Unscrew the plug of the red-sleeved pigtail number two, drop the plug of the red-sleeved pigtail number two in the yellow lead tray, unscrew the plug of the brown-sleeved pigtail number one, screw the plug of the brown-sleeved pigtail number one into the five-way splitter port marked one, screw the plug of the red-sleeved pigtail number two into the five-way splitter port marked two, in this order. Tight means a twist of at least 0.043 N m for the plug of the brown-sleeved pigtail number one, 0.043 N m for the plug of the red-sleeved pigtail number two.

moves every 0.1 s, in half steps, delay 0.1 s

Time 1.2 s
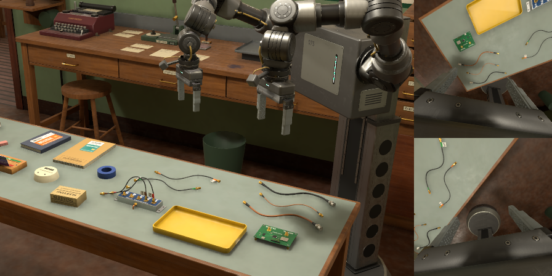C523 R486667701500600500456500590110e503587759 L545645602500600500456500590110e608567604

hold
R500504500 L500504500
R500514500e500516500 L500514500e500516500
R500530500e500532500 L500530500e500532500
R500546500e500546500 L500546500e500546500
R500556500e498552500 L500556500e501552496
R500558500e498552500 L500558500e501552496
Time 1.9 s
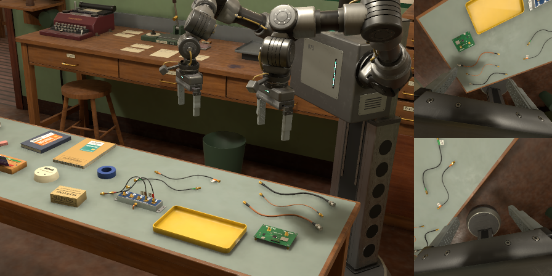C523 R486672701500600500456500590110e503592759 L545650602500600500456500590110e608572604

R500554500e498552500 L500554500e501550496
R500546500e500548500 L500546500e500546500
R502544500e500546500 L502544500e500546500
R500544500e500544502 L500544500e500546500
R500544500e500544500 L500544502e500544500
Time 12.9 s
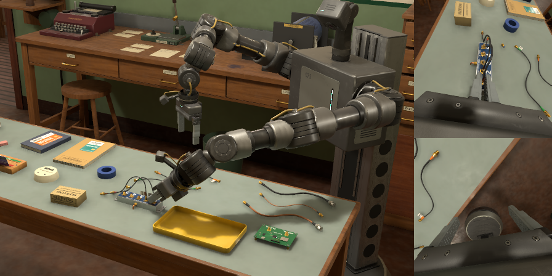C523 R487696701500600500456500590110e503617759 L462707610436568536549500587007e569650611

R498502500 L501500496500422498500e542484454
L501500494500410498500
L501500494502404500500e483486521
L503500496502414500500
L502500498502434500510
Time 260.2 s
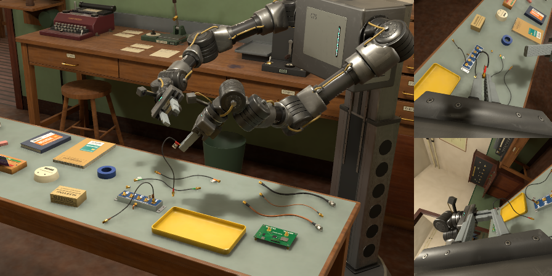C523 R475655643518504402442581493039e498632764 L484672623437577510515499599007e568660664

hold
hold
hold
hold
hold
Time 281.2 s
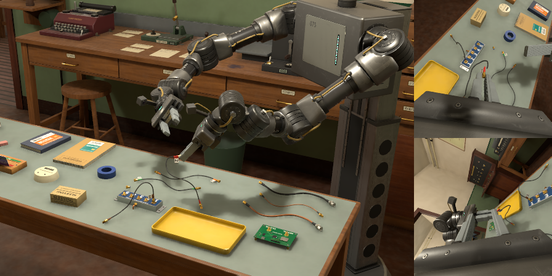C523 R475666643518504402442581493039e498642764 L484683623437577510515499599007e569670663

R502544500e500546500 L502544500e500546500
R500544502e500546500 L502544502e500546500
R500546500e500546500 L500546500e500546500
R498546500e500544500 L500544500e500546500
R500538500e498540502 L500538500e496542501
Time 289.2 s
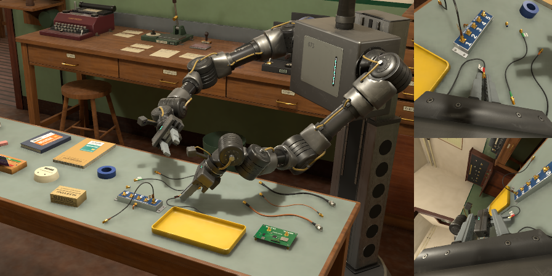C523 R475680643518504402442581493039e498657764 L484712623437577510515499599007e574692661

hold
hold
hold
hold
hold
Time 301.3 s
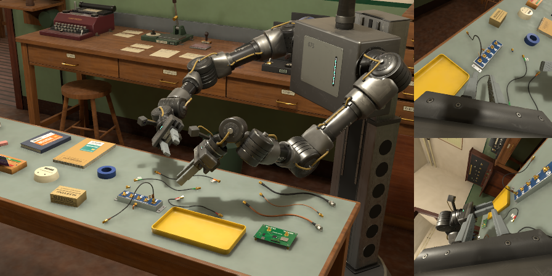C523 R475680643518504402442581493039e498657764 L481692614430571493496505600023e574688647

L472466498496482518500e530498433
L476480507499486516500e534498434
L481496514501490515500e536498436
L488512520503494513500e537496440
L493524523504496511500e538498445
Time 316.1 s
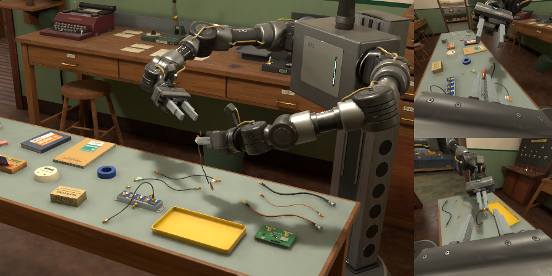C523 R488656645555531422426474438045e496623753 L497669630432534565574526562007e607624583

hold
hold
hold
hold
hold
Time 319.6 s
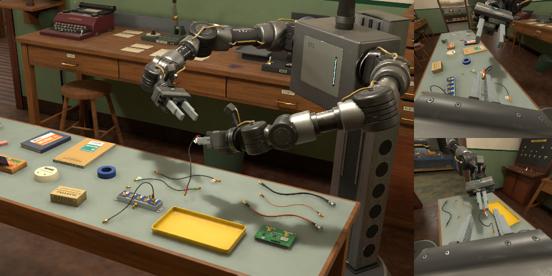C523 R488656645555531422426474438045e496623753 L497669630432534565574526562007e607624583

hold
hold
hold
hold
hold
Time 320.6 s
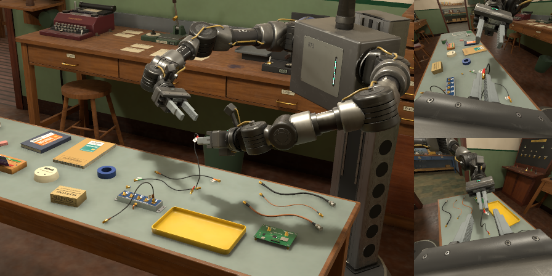C523 R489657645555531422426474438045e496623753 L497668630433532567574526562007e607625583

R514524474 L498500498528510524500
R511522476498498498500 L500500500530510525500
R510518480498498500500 L502500502528508522500
R509514488 L502500500519506516500
R503506495498500500500
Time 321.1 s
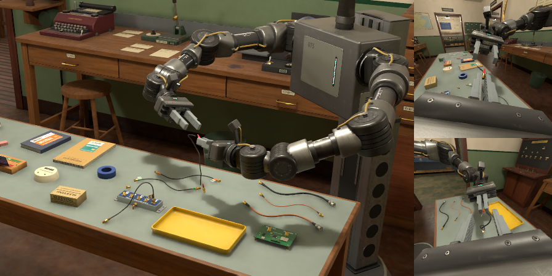C523 R492662639556529422427474437042e499630747 L497669630435501576574526562007e606645585

L500498500502500502500
hold
hold
hold
hold
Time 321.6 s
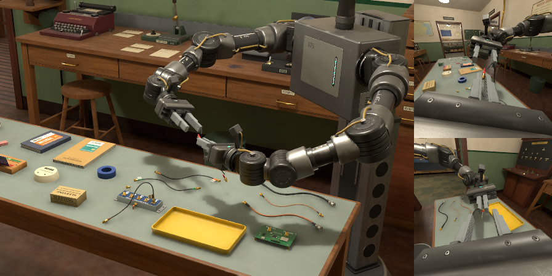C523 R492663639556528422427474437042e499630746 L497669630436499577574526562007e605645585

hold
hold
hold
hold
hold
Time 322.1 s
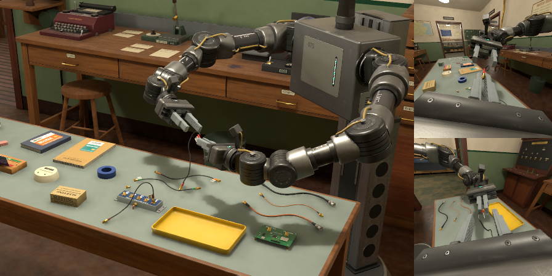C523 R492663639556528422426474437042e499630746 L497669630436499577574526562007e605645585

hold
hold
hold
R505502495500500500491
R509506488500500500483
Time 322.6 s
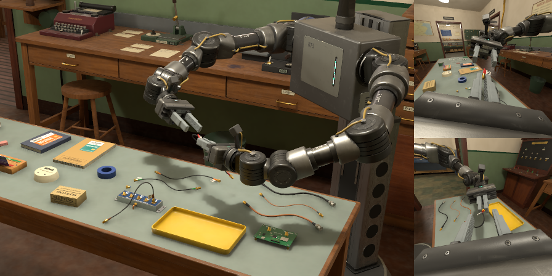C523 R492663639556528422426474437042e499630746 L497669630436499577574526562007e605645585

R512508484
R512506484
hold
hold
R500500500
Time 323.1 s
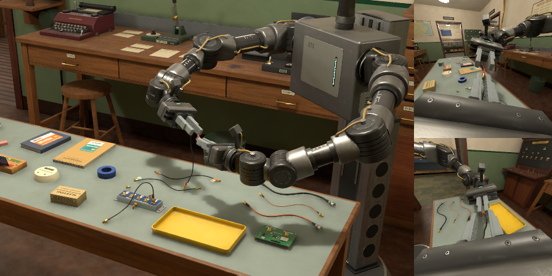C523 R494664635556528422427474437025e500632744 L497669630436499577574526562007e605645585

R500500500500500500476
hold
hold
hold
hold
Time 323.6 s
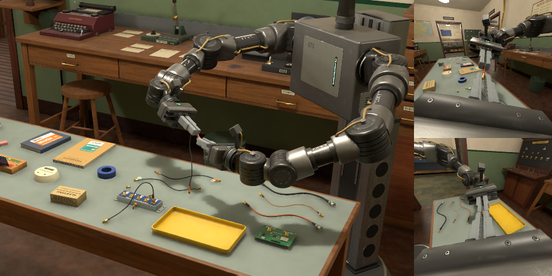C523 R494664635556528422427474437001e501632744 L497669630436499577574526562007e605645585

hold
hold
hold
hold
hold
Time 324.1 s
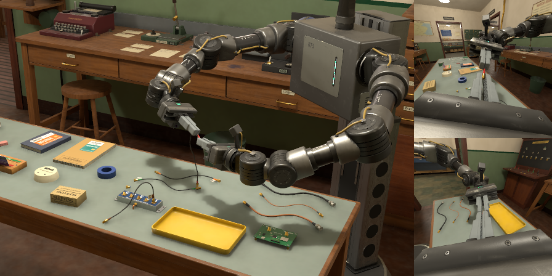C523 R494664635556528422427474437001e501632744 L497669630436499577574526562007e606645585

hold
hold
hold
hold
hold
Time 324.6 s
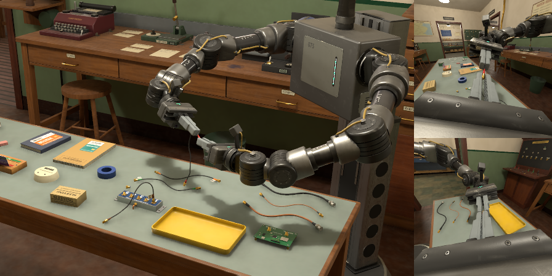C523 R494664635556528422427474437001e501632744 L497669630436499577574526562007e606645585

hold
hold
hold
hold
hold
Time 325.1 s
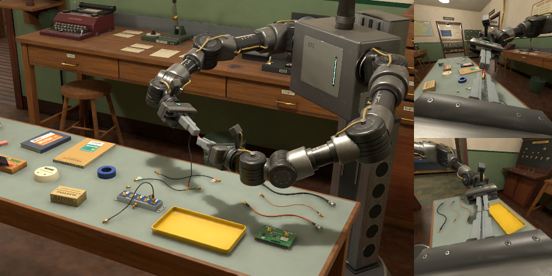C523 R494664635556528422427474437001e501632744 L497668630436499577574526562007e606645585

hold
hold
hold
hold
hold
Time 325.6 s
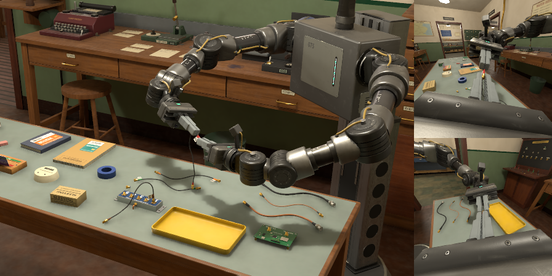C523 R494664635556528422427474437001e501632744 L497668630436498577574526562007e606645585

hold
hold
hold
hold
hold
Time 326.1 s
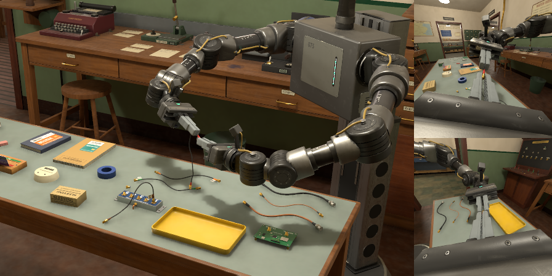C523 R494664635556529422427474437001e501632744 L497668630436498577574526562007e606645585

hold
hold
hold
hold
hold
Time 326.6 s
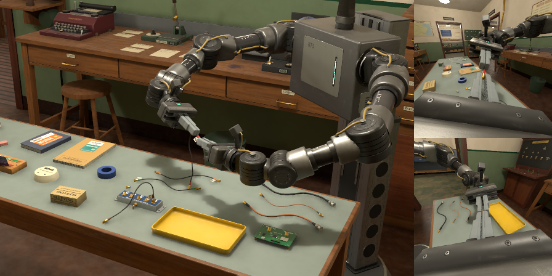C523 R494664635556529422427474437001e501632744 L497668630436498577574526562007e606645585

hold
hold
hold
hold
hold
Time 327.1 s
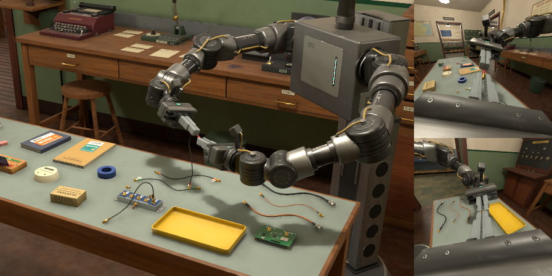C523 R494664635556529422427474437001e501632744 L497668630436498577574526562007e606645585

hold
hold
hold
hold
hold
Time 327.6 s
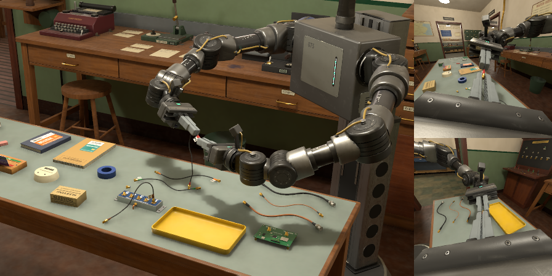C523 R494664635556529422427474437001e501632744 L497668630436498577574526562007e606645585

hold
hold
hold
hold
hold
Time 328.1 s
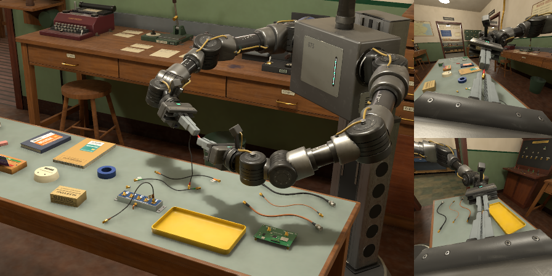C523 R494664635556529422427474437001e501632744 L497668630436498577574526562007e606645585

hold
hold
hold
hold
hold
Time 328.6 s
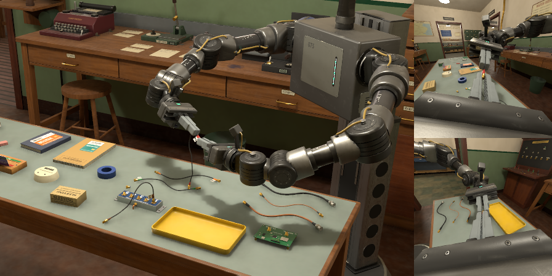C523 R494664635556529422427474437001e501632744 L497668630436498577574526562007e606645585

hold
hold
hold
hold
hold
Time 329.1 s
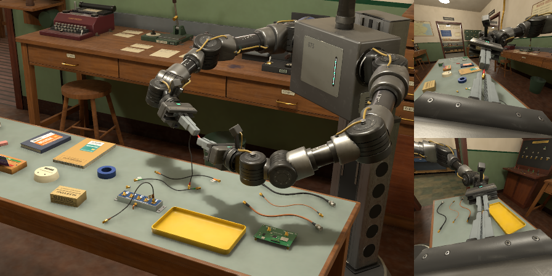C523 R494664635556529422427474437001e501632744 L497668630436498577574526562007e606645585

hold
hold
hold
hold
hold
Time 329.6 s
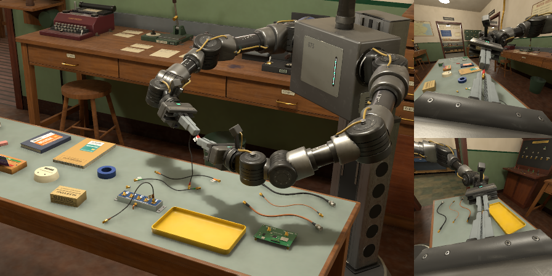C523 R494664635556529422427474437001e501632744 L497668630436498577574526562007e606645585

hold
hold
hold
hold
hold
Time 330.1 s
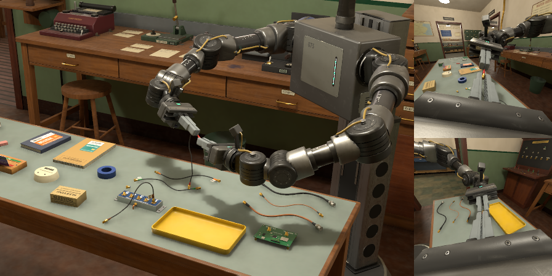C523 R494664635556529422427474437001e501632744 L497668630436498577574526562007e606645585

hold
hold
hold
hold
hold
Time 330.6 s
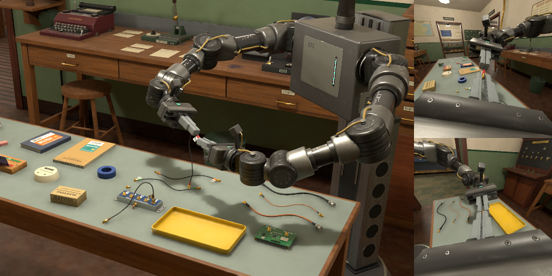C523 R494664635556529422427474437001e501632744 L497668630436498577574526562007e606645585

hold
hold
hold
hold
hold
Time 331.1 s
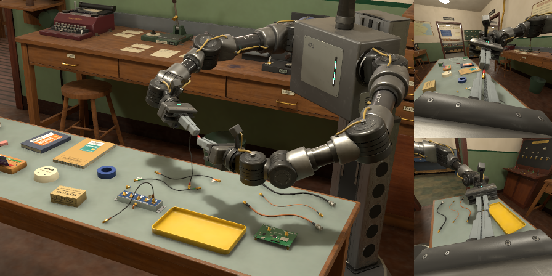C523 R494664635556529422427474437001e501632744 L497668630436498577574526562007e606645585

hold
hold
hold
hold
hold
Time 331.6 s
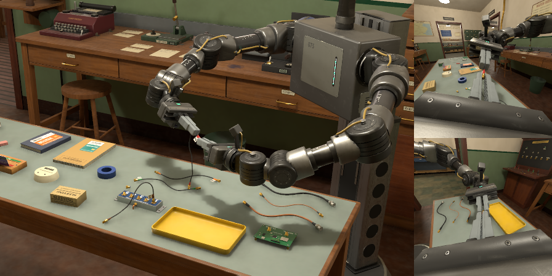C523 R494664635556529422427474437001e501632744 L497668630436498577574526562007e606645585

L500500502500500500517
hold
hold
hold
hold
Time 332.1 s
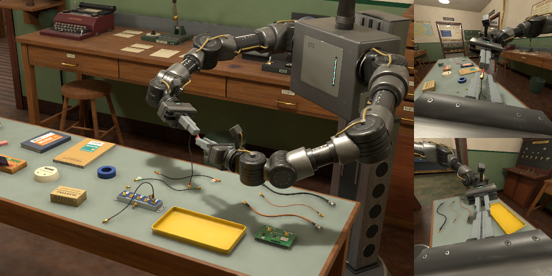C523 R494664635556528422427474437001e501632744 L497669630436498577574526562022e605646585

hold
L500500500498500498500
R502498500505502503500 L502498500491498494500e504468493
R502496498509504508500 L502496498484494488500
R504494499512504511500 L502494498481492484500
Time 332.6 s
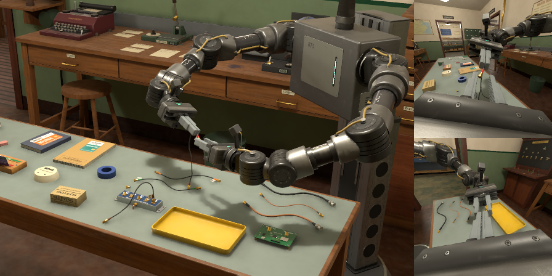C523 R494664635555530422426474437001e500629744 L497669630435503576574526562024e606641584

R504496501514504511500 L504496499479492481500
R502496498516506513500 L502496500476492479500
R502496498518506514500e510440490 L502498500474492478500
R504496499517506516500 L502496500470490477500
R504494499519506516500 L502496500468490475500
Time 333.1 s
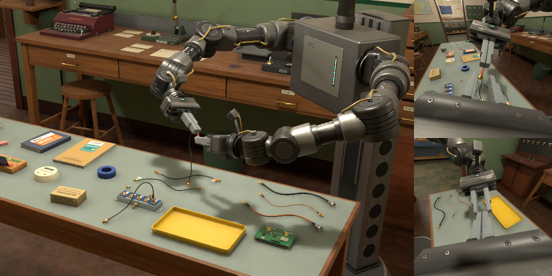C523 R495663635549544424426474438001e501619744 L497668630433524570574526562024e607629583

R505494497519508516500 L502494500469490473500e485414513
R505494497521508517500e519444486 L502496502469490473500
R502496498521508517500 L500498502469488473500
R505496497519506516500e521458486 L500500502468488475500
R505496497519506516500 L498500502470490475500
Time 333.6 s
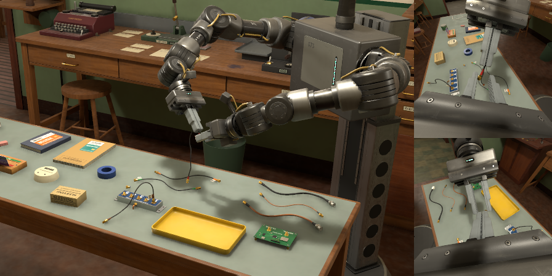C523 R496662634537561430426474438001e505605740 L498667630436554554574526562024e604610586

R505496497517506516500 L498500502472492478500
R505496497518506514500e525470479 L498500502474492478500
R505498497516506513500 L500498502475492481500
R505498497514504511500 L500498500477492481500
R503498496512504511500 L500498500479492483500
